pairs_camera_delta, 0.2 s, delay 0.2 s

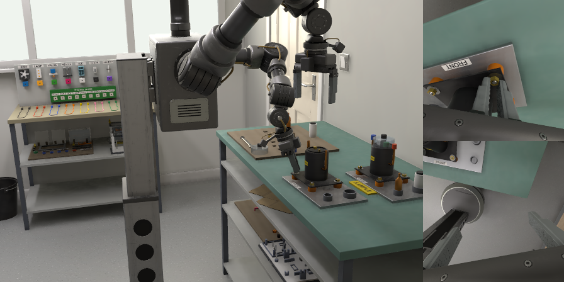R 293 -127 1396, 3 96 28, 64 19 -74, 110. L 317 102 1829, 35 92 17, 27 -28 92, 13. Base. Camera 666, -3 -96 -28

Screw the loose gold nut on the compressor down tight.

R: position x=+0 y=+0 z=+0 | L: position x=+0 y=+0 z=+0 rotation rx=+0.8 ry=+32.0 rz=+9.2 grip=+14 | base forward=+0 left=+0 turn_left=+0.0
